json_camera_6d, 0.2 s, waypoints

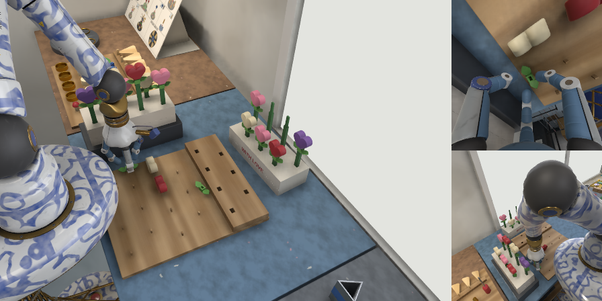R -274 30 1017, -3 71 71, -58 56 -59, 35, tips 0 -26 146, 22 13 146, -22 12 146. Base. Camera 792, 4 -70 -71
{"arm": {"position": [-0.274, 0.030, 1.017], "rotation": [0.816, 0.426, -0.390, -0.577, 0.565, -0.590], "gripper": 0.035, "thumb": [0.000, -0.026, 0.146], "index": [0.022, 0.013, 0.146], "middle": [-0.022, 0.012, 0.146]}, "base": [0.000, 0.000, 0.000]}

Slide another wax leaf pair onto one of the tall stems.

{"arm": {"position": [-0.274, 0.036, 1.023], "rotation": [0.817, 0.426, -0.389, -0.576, 0.566, -0.589], "gripper": 0.032, "thumb": [0.000, -0.023, 0.147], "index": [0.020, 0.012, 0.146], "middle": [-0.020, 0.011, 0.146]}, "base": [0.000, 0.000, 0.000]}
